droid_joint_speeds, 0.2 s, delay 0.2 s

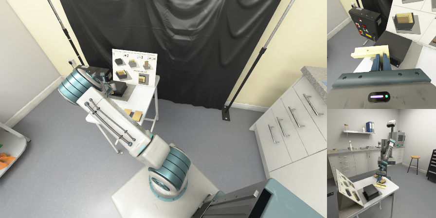R joints -17 57 -30 89 -6 -9 -143, 795 -85 112, 73 -27 -63, -35 -94 0, 8. Torso joints 454. Base. Camera -20 99 760, 47 -42 -77, -67 -74 0

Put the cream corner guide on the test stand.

[-0.24, 0.44, -0.62, -0.45, 0.42, 0.73, 0.50, 1.00, 0.000, 0.000, 0.000, 0.00]
